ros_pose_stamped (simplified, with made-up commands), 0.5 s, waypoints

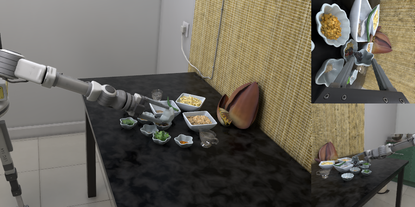R 385 743 79, 7 92 -39, -3 40 92, 54. Camera 1501 261 713, -83 34 -44, 34 94 6
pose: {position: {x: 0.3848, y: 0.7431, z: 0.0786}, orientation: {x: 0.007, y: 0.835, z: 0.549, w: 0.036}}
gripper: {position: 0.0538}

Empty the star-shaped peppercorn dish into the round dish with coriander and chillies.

pose: {position: {x: 0.3787, y: 0.7428, z: 0.0809}, orientation: {x: -0.055, y: 0.819, z: 0.566, w: 0.079}}
gripper: {position: 0.0442}
